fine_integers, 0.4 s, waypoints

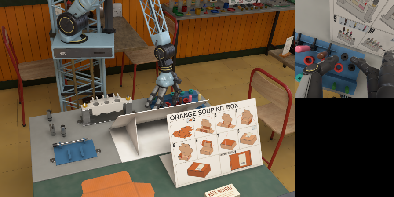R 474 524 867, 22 13 -97, 48 -87 0, 34, tips 0 -30 176, 30 119 162, 0 27 178, -30 125 157. Base. Camera 1815 248 1786, -83 10 -55, 9 100 3
47397,52353,86691,-29545,-7629,-3752,3405,0,-2986,17595,3034,11879,16211,0,2749,17799,-3034,12509,15667,0,0,0

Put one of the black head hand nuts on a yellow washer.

47520,52327,82677,-29470,-7820,-3830,3454,0,-2851,17611,3034,12429,15653,0,2610,17787,-3034,12511,15681,7,0,0
